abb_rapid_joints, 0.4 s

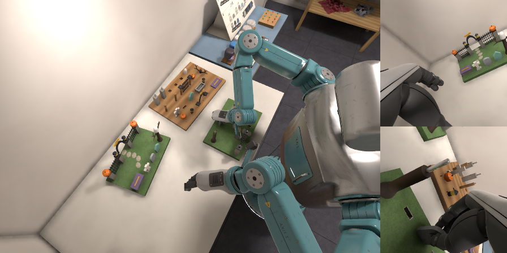R joints 120 32 -123 129 64 -97 114, 441 -223 64, -17 -32 -93, 92 -40 -3, 7, tips 16 34 125, 21 57 126, 4 55 127. L joints 136 38 -93 106 86 -85 68, 535 142 322, 0 0 -100, -100 0 0, 96, tips 15 12 123, 21 -106 124, 4 -106 125. Torso joints 205. Base. Camera 576 255 941, 2 -45 -89, -100 0 -2
T_ROB_R: MoveAbsJ [119.6,31.8,-123.1,128.9,63.8,-96.6,114.4], vmax, fine, tool0;
T_ROB_R: g_MoveTo 7.2;
T_ROB_R: Set_thumb [16.1,34.1,125.1];
T_ROB_R: Set_index [20.7,57.2,125.6];
T_ROB_R: Set_middle [4.4,55.3,126.7];
T_ROB_L: MoveAbsJ [136.0,38.2,-93.4,106.4,85.5,-85.4,68.4], vmax, fine, tool0;
T_ROB_L: g_MoveTo 96.0;
T_ROB_L: Set_thumb [15.2,12.0,123.1];
T_ROB_L: Set_index [21.2,-105.7,124.2];
T_ROB_L: Set_middle [4.1,-106.2,125.3];
Set_torso [204.8];
Set_base [0.0,0.0,0.0];

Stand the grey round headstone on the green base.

T_ROB_R: MoveAbsJ [121.7,32.7,-121.4,129.4,66.2,-97.6,112.9], vmax, fine, tool0;
T_ROB_R: g_MoveTo 26.5;
T_ROB_R: Set_thumb [15.0,24.3,124.1];
T_ROB_R: Set_index [20.7,69.2,125.1];
T_ROB_R: Set_middle [4.4,68.8,125.6];
